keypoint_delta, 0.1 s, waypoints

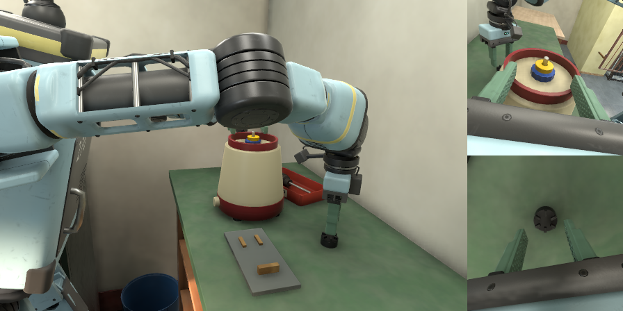R 224 344 637, 1 100 0, 38 0 93, 52. L 47 194 851, 18 15 -97, -98 0 -18, 75. Base. Camera 399, 1 30 95, 100 -3 0

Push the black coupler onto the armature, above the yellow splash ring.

R500503500500499500500499500 L500506499495508501504507502 B500500500
